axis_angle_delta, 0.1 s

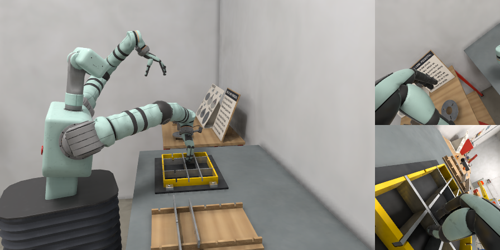R 522 -27 29, -18 -3 -98, -19 -98 6, 0, tips 13 34 104, 19 47 105, 4 46 105. L 476 297 391, 0 0 -100, -100 0 0, 81, tips 13 10 103, 18 -89 104, 3 -90 105. Base. Camera 76 -1152 529, 36 90 -27, 93 -37 -2

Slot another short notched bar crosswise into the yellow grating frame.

right position: 0.0 0.0 0.2; thumb: 0.0 0.0 0.0
left position: 0.0 0.0 0.0
base: 0.0 0.0 0.0
